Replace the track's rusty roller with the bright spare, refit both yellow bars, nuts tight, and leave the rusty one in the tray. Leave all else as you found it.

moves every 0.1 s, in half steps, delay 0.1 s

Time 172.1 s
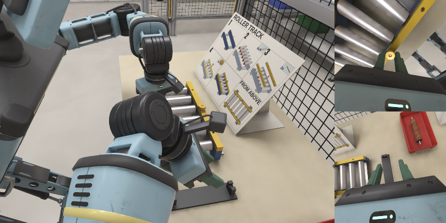C540 R528600320563577514521500402046e475584243 L498623394501600501411501454025e469575464

L501500502499612503500e500504500
L501500502499612503500
L501500502499612503500
L501500502499612503500
L501500502499612503500
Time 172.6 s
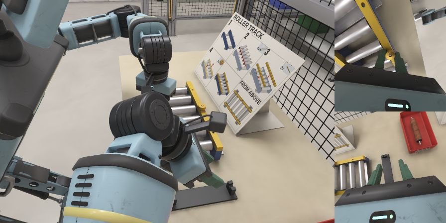C540 R528600320563577514521500402046e475584243 L498623394501600500416501554025e469577464

L501500502500614500500e501500497
L503500501500614500500
L502500499500612500500
L502500499498612501500
L502500499498612501500
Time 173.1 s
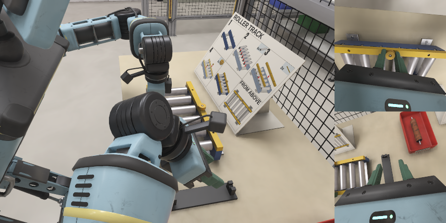C540 R528600320563577514521500402046e475584243 L497623394500600500504500600025e470579464

L502500499498612501500e500502500
L502500499498612501500
L502500499498588501500
L502500499498544501500
hold
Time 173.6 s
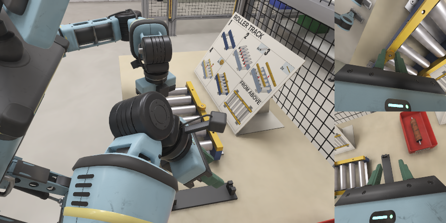C540 R528600320563577514521500402046e475584243 L497623394500600501585499553025e470581464

hold
L502500499498500501510
L502500499498500501509
L500500500
L498500501501498502500
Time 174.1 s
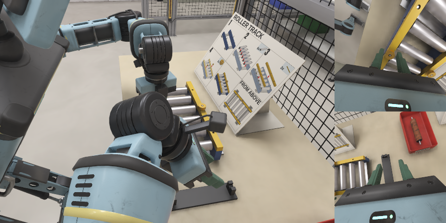C540 R528600320563577514521500402046e475584243 L498623394500600500588500548034e470581464

L499500498501490502500
L499500498500454500500
L500500500502414499500
L501500502502394499500e497488505
L500500500502388499500
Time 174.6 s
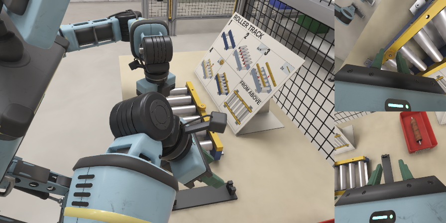C540 R528600320563577514521500402046e475584243 L498623394500600500567500574034e470581463

L500498500502388499500
L500498500499388498500
L500500500499388498500
L500500500502388499500
L500500500502388499500e499486498
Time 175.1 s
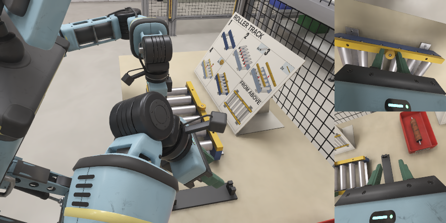C540 R528600320563577514521500402046e475584243 L498623394500600500471500596034e470579464

L500500500500390500500
L500500500500390500500
L500502500500388500500
L500500500502388499500
L500500500502388499500e498486501
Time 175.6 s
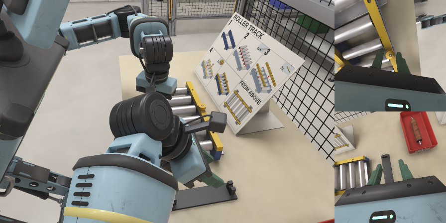C540 R528600320563577514521500402046e475584243 L498623394500600500403500524034e469577464

L500500500502388499500
L500498500502388499500
L500500500502388499500
L500500500501390497500
L500500500501390497500e497486503
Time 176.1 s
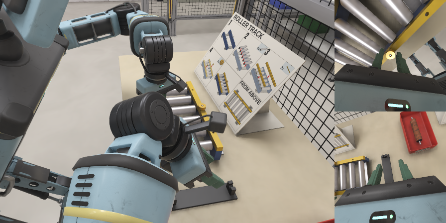C540 R528600320563577514521500402046e475584243 L498623394500600500430500429034e469574464

L500500500500390500500
L500500500500388500500
L500500500502388499500
L500500500502388499500
L500500500502388499500e500486500
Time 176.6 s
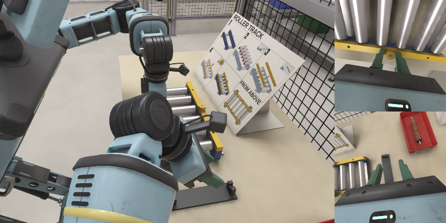C540 R528600320563577514521500402046e475584243 L498623394500600500525500403034e469572464

L500500500502390499500
L500500500502396499500
L500502500500434500500
L500500500500476500500
hold
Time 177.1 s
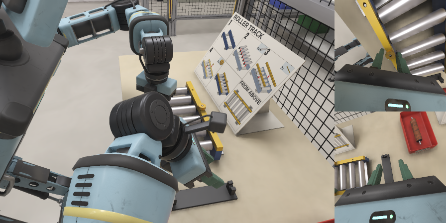C540 R528600320563577514521500402046e475584243 L498623394500600500591500459034e468570464

L500500500500500500481
hold
hold
hold
L500500500500508500500
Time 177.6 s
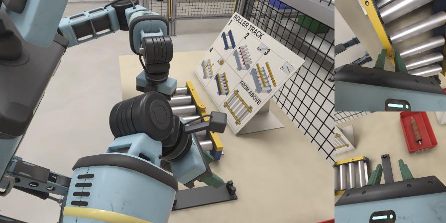C540 R528600320563577514521500402046e475584243 L498623394500600500592500461024e468570464

L500500500500544500500
L500500500500582500500e499502503
L500500500498600501500
L500500500498602501500
L500500500498602501500
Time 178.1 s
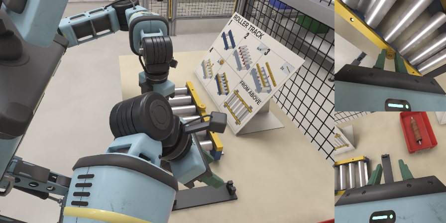C540 R528600320563577514521500402046e475584243 L498623394500600500562500421024e469571464

L500500500498602501500
L500500500498604501500e500502500
L500500500498604501500
L500500500498604501500
L500500500499604503500
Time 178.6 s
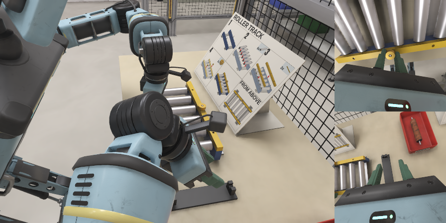C540 R528600320563577514521500402046e475584243 L498623394500600501472501404024e469573464

L500500500499602503500
L500500500499602503500
L500500500496604501500e499508504
L500500500497604503500
L501500502499604503500
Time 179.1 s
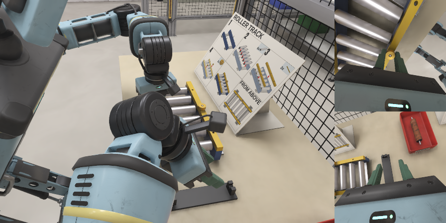C540 R528600320563577514521500402046e475584243 L498623394501600500405501468024e469576464

L501500502499604503500e500506500
L501500502499604503500
L500500500500602500500
L500500500500602500500e501500497
L500500500498604501500
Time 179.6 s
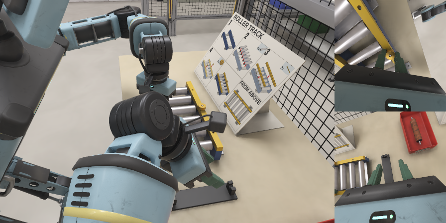C540 R528600320563577514521500402046e475584243 L498624394500600500419500559024e470578464

L500500500498604501500
L500500500498602501500
L500500500498596501500
L500500500498588501500
L500500500498578501500e500500500
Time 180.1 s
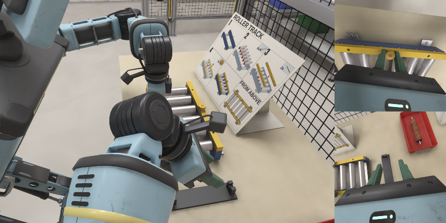C540 R528600320563577514521500402046e475584243 L497624394500600500500500600024e470579464

L502500499498570501500
L500500500498560501500
L500500500500550500500
L500500500500532500500
hold
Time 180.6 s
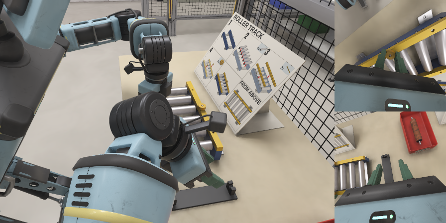C540 R528600320563577514521500402046e475584243 L498624394500600500555500583025e470580464

hold
L500500500500502500520
hold
hold
hold
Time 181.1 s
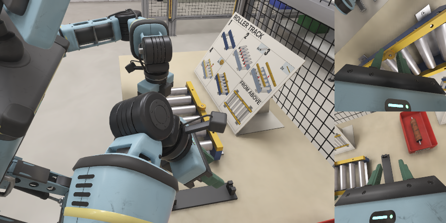C540 R528600320563577514521500402046e475584243 L498624394500600500560500580043e470580464

hold
hold
L501486502
L499472504500498500504
L498460513498496494500
L497456524498492488508
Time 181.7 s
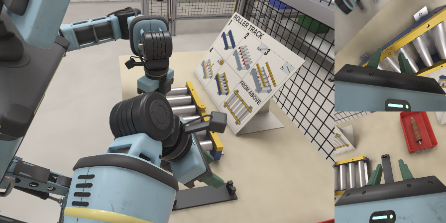C540 R528600320563577514521500402046e475584243 L497620394501600500559500581049e470579464

L497450537496486482500
L496450545497482478507
L496450552496482476500e458472551
L494450554496482476507e452476553
L494448554494480475500e449478550
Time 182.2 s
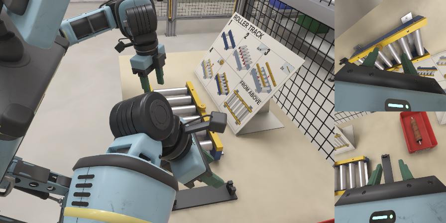C540 R528600320563577514521500402046e475584243 L496606406520598498547492588069e462573474

L496448554496480474507
L496450554496480474500
L496454552496482476504
L495460544496484480500
L498470532498488486500
